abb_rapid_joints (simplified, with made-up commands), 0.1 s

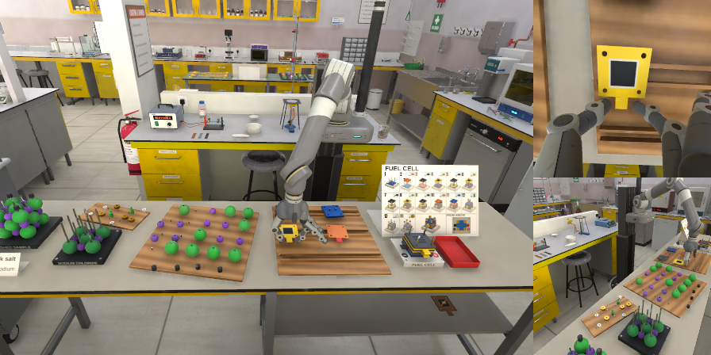R joints 16 58 -12 82 3 49 -138, 639 -258 37, 0 0 -100, -2 100 0, 35, tips 0 -30 176, 30 122 160, 0 28 178, -30 125 157. Torso joints 873. Base. Camera 1484 -381 775, -87 3 -49, 1 100 3
MoveAbsJ [15.7,57.9,-12.5,82.0,3.1,48.8,-138.5], v10, fine, tool0;
g_MoveTo 34.6;
Set_thumb [0.0,-30.2,176.1];
Set_index [30.3,121.6,159.8];
Set_middle [0.0,27.7,178.2];
Set_ring [-30.3,124.6,157.0];
Set_torso [873.1];
Set_base [0.0,0.0,0.0];

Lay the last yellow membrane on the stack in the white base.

MoveAbsJ [15.8,58.1,-12.3,82.1,3.2,48.3,-138.3], v30, fine, tool0;
g_MoveTo 34.4;
Set_thumb [0.0,-30.5,175.6];
Set_index [30.3,125.4,156.0];
Set_middle [0.0,28.0,178.3];
Set_ring [-30.3,124.3,157.9];
